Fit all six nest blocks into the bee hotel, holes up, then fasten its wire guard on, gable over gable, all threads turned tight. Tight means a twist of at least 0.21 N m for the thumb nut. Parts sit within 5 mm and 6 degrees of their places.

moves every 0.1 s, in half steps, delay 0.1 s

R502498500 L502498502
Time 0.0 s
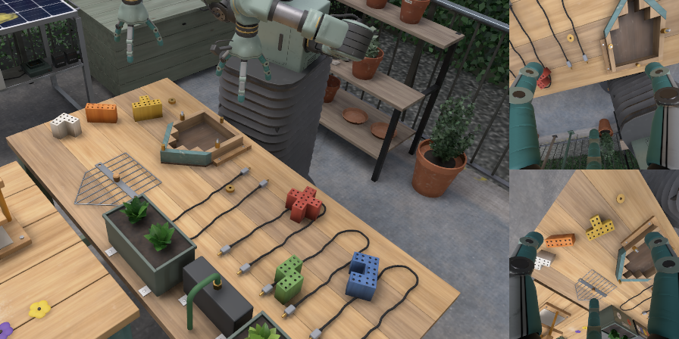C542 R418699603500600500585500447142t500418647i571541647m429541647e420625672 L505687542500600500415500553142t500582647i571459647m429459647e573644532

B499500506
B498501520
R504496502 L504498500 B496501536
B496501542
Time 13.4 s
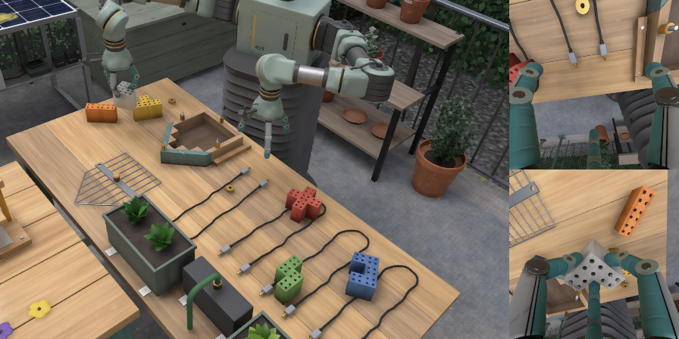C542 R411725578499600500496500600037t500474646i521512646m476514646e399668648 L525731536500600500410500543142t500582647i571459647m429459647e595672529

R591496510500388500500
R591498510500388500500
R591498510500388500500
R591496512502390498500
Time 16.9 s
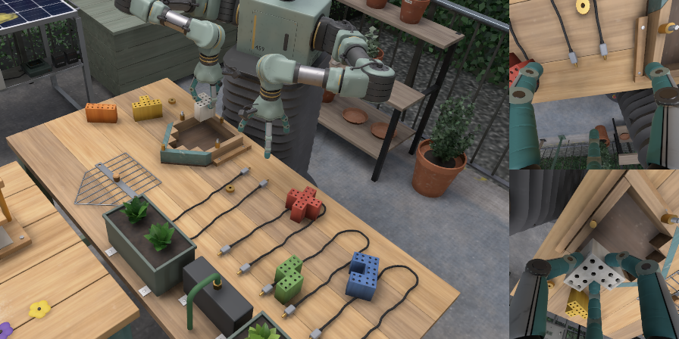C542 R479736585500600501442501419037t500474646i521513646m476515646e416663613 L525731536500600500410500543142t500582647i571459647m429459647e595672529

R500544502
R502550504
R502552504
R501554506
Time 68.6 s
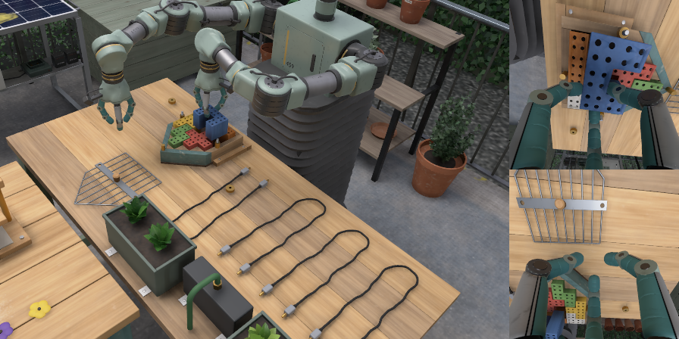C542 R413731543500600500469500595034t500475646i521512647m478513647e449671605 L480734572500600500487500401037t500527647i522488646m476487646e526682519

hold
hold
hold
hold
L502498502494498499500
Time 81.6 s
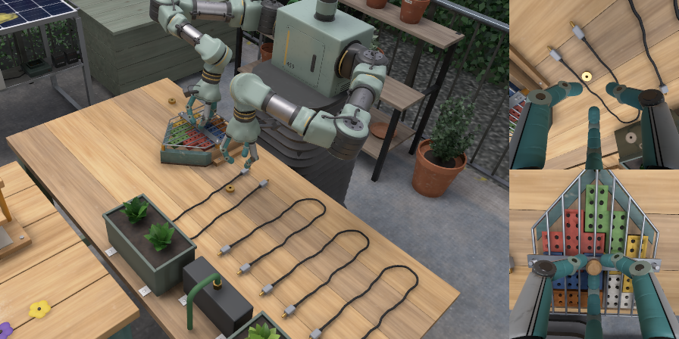C542 R473745567480596479473515595025t500479646i518510646m482510646e439676631 L508731509500600500564500423038t500527647i523486646m477486647e572685484

hold
Ri501501500
R502494502t500497500i503502500m497502500
R502478502
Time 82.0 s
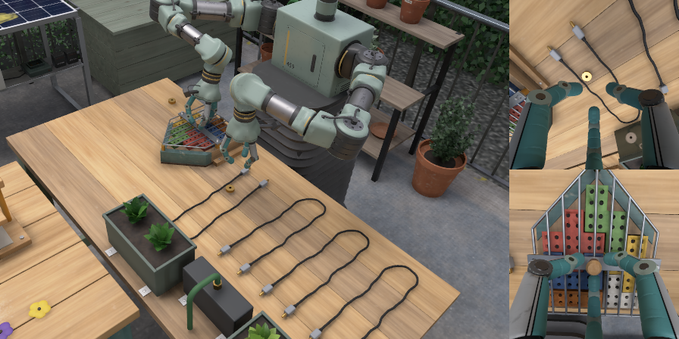C542 R473745567480596479473515595033t500476647i521512647m479512646e439675631 L508731509500600500564500423038t500527647i523486646m477486647e572685484

R499458506502496500500
R484448535502478498500
R464448569506456497500
R447464599509430495500
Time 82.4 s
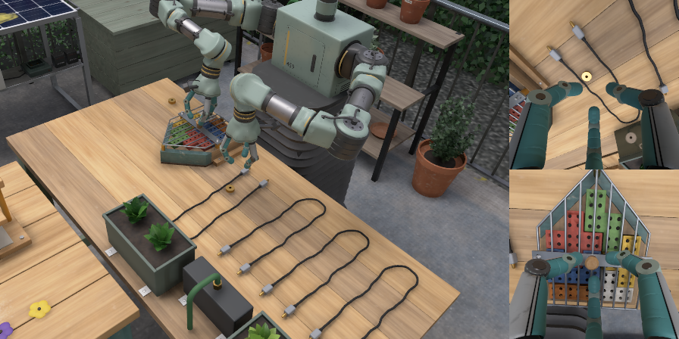C542 R471739571482596479465514593038t500473647i523513647m477513646e438672638 L508731509500600500564500423038t500527647i523486646m477486647e572685484

R439480616513408493500
R437496620515396494500
R439504614517388496500
R442506608518386498500
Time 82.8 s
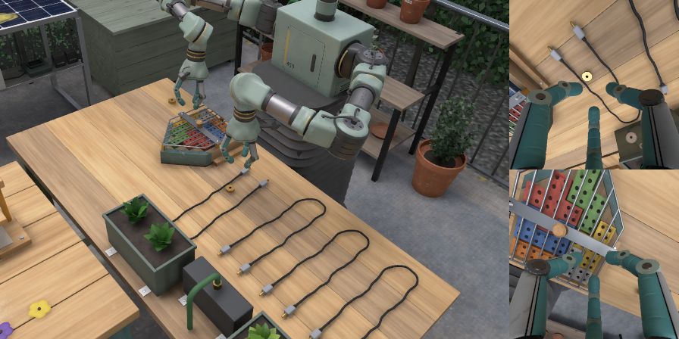C542 R462737588496598481426510566038t500473647i524513647m477513646e439671664 L507731509500600500564500423038t500527647i523486646m477486647e572685484

R447508603518384500500
R447510603518384504500
R446512605517382506500
R444518611515382510500
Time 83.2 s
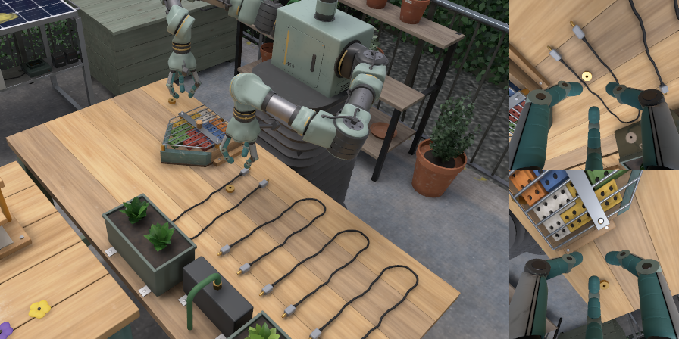C542 R453739604504599490401505514038t500473647i524513647m477513646e442672680 L507731509500600500564500423038t500527647i523486646m477486647e572685484

R441528614515386510500
R444546613513398511500
R449562603511414511500
R464568577507440509500e521526547
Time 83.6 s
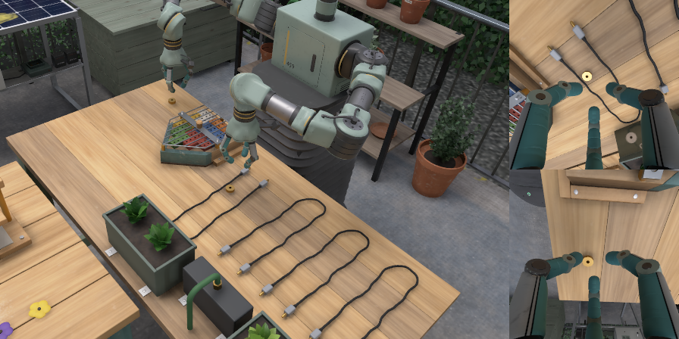C542 R444745621502600498408501461038t500473647i524513647m477513646e447676692 L507731509500600500564500423038t500527647i523486646m477486647e572685484

R479564548504462504500
R492544521
R499524508
hold
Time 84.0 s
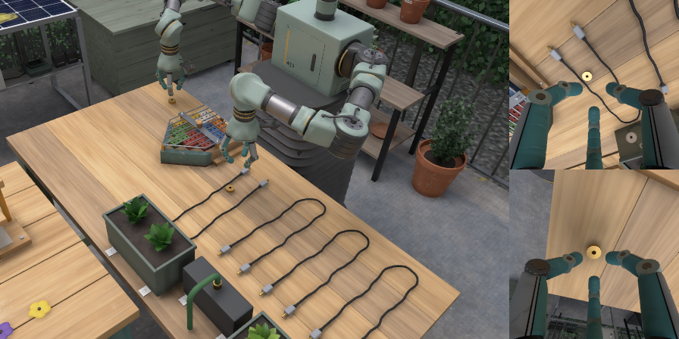C542 R441753627500600500416500446038t500473647i524513647m477513646e449679695 L507731509500600500564500423038t500527647i523486646m477486647e572685484

hold
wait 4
R504496498
hold
hold
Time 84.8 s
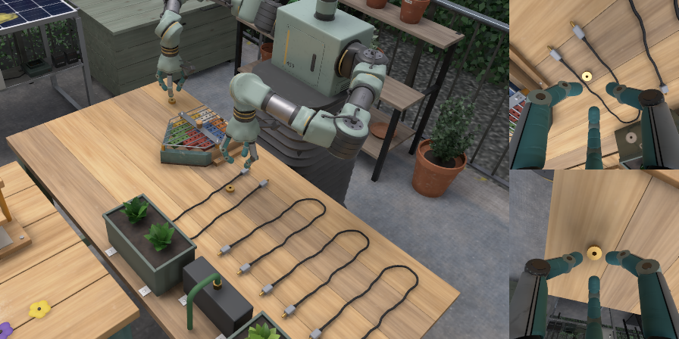C542 R441754627500600500416500446038t500473647i524513647m477513646e449679695 L507731509500600500564500423038t500527647i523486646m477486647e572685484

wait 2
R502496500 L498510504
L493526505
L485552512
L476574516
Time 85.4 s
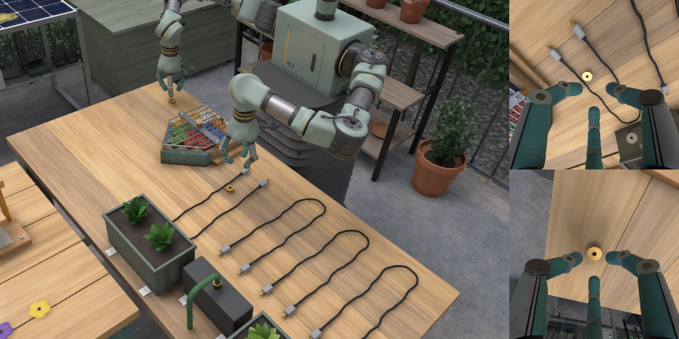C542 R442754627500600500416500446038t500473647i524513647m477513646e449679695 L507733510500600500564500423038t500527647i523486646m477486647e571687484

L472592519
L472596519
L480584516
L489564509
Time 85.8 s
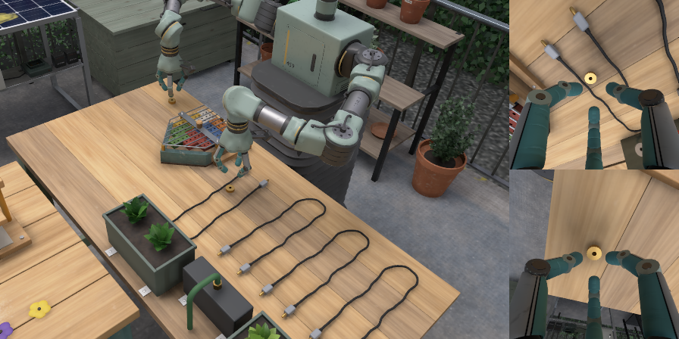C542 R441754627500600500416500446038t500473647i524513647m477513646e449679695 L502747512500600500564500423038t500527647i523486646m477486647e567696486

L497538506
hold
hold
hold
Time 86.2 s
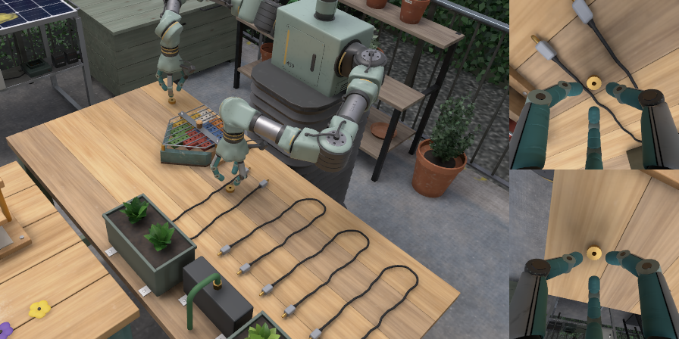C542 R441753627500600500416500446038t500473647i524513647m477513646e449679695 L501753513500600500564500423038t500527647i523486646m477486647e566699487

hold
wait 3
L504498496
hold
hold
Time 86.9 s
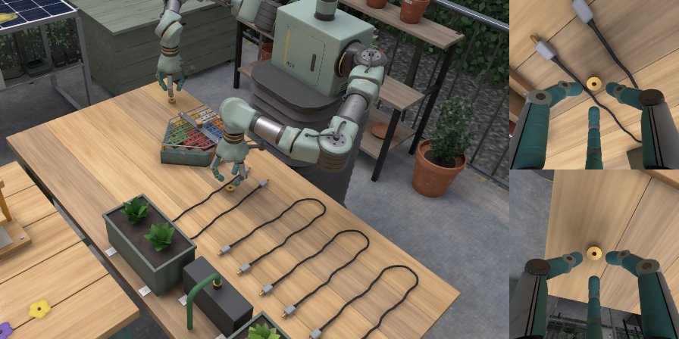C542 R441754627500600500416500446038t500473647i524513647m477513646e449679695 L501753513500600500564500423038t500527647i523486646m477486647e567699487

hold
hold
R502510500 L502510502
R502524500 L502524502
R502542500 L502544502
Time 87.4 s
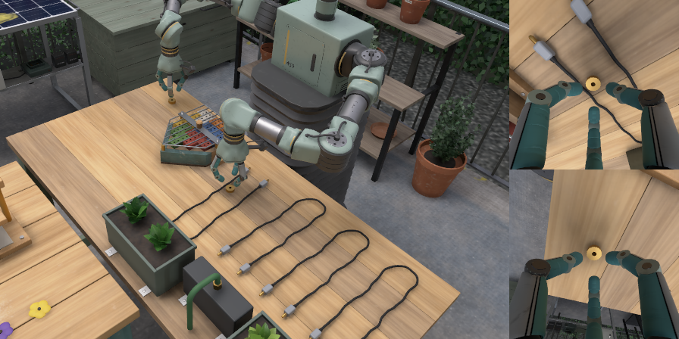C542 R441755627500600499416500446038t500473647i524513647m477513646e449679695 L501755513500600500564500423038t500527647i523486646m477486647e567700487

R502554500 L502556502
R502552498 L502554502
R504544500t500504500i496498500m503498500e492520485 L502546500t500496500i497502501m504502500
R504526500t500505500i495498500m504498500e495518491 L502528500t500495500
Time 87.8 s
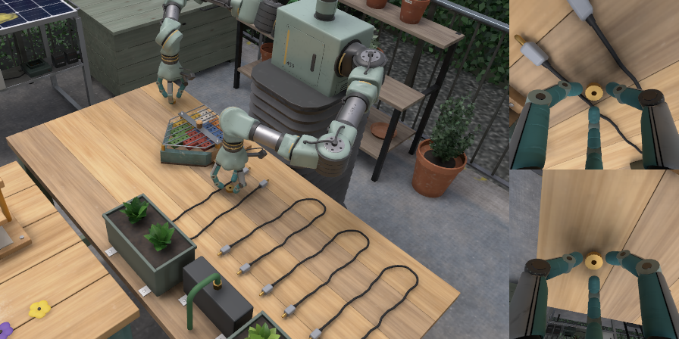C542 R441763627500600500416500446036t500474647i523513647m477513646e448681693 L501763513500600500564500423037t500527647i523487646m477487647e567705488

R504512500t500505500i495498500 Lt500495500i496502500m505503500
Rt500505500i495497500m504498500 Lt500495500i495503500m505503500
Rt500505500i496497500m504498500 Lt500495500i495503500m505503500
Rt500505500i496497500m504498500 Lt500495500i495503500m505503500
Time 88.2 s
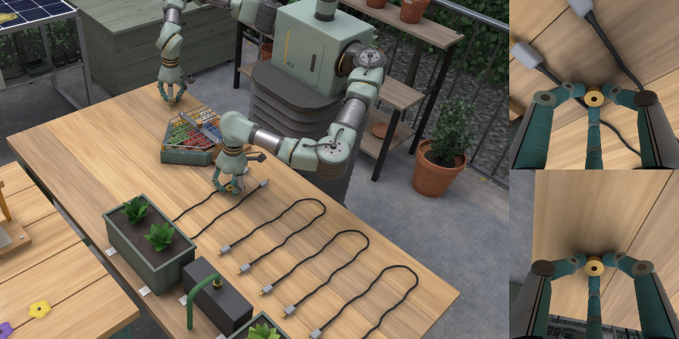C542 R441765627500600500416500446025t500480647i518510647m481511647e448683693 L501765513500600500564500423025t500520647i518489647m482490647e567707488

Rt500501499i498499499m501499499 Lt500499499i498501499m502501499
Rt500504498i494496497m505496498 Lt500496498i494503497m506504497
Rt500507496i490494494m509494495 Lt500493496i490506494m510506494
Rt500509496i489493494m511494495 Lt500491496i488507494m512507494
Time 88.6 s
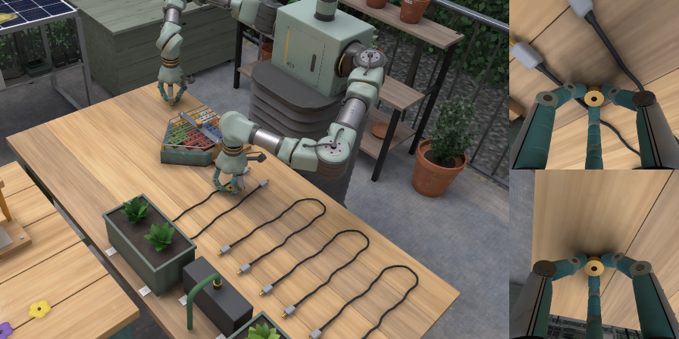C542 R441765627500600500416500446023t500481647i516510646m482510646e448683693 L501765513500600500564500423023t500520646i517490647m483491647e567707488

R502494500 L504494500
R502480500i490494495 L504476500i489506495
R502458498 L502452502
R505424492502496502500m510494495 L499412508500498500500
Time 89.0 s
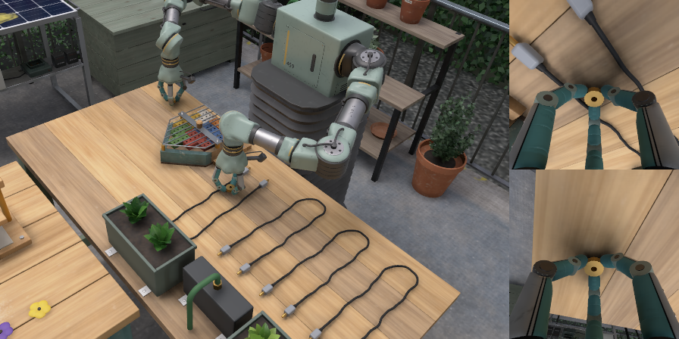C542 R441763627500600500416500446022t500481646i516509646m483510646e448682694 L501763513500600500564500423022t500519646i517491646m483491646e567705488

R510394485502494502500 L494380521500496500500
R518374462502486500500 L484362551500492500500
R527370435500478500500 L475366584500490500500
R539390402500468500500 L463396617500486500500
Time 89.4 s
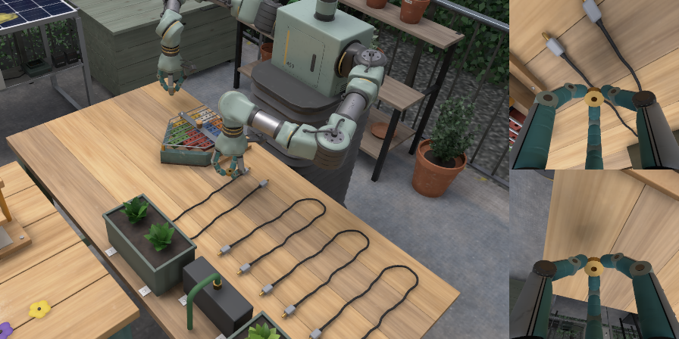C542 R443747622500600500419500441022t500481646i516509646m483510646e447677692 L499745519500600500566500425022t500519646i517491646m483491646e562694488

R547416378500462500500 L457432636500484500500
R551448363500456500500e460438351 L452468648500482500500
R554472357500456500500 L454494644500484500500
R553494361500458500500 L463514617500488500500
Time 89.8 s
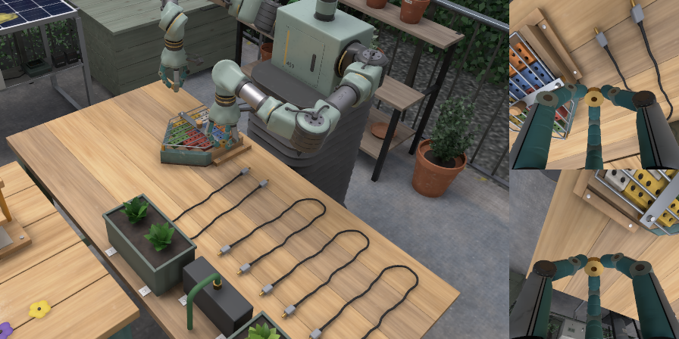C542 R449737603499600500433500426022t500481646i516509646m483510646e441667672 L492737540500600500572500431022t500519646i517491646m483491646e546691497

R552508371500464500500 L477528580
R541520400500474500500 L489524543
R529526433 L498516520
R516522464
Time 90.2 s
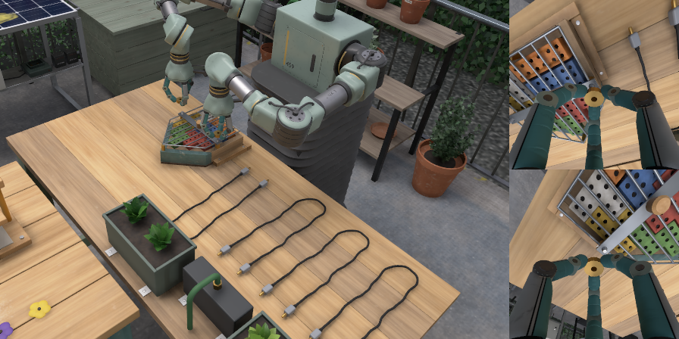C542 R456739586499600501446500416022t500481646i516509646m483510646e439665652 L489741549501600500574499433022t500519646i517491646m483491646e540694504

hold
R504504496498498500500
hold
hold
